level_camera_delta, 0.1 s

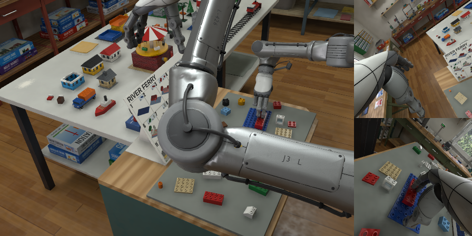R 308 899 1224, -2 100 -3, -38 -4 -92, 79, tips 11 4 134, 25 101 134, 7 98 135, -11 44 72. L -63 356 761, 0 100 0, 91 0 -42, 104, tips 9 10 133, 25 -112 135, 6 -113 135, -11 -113 131. Base. Camera 957, -4 60 80, 100 6 0

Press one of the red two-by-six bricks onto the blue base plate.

R504529503504500498498t500500500i501496501m500499500r501500500 L498501503500500500500 B500500500
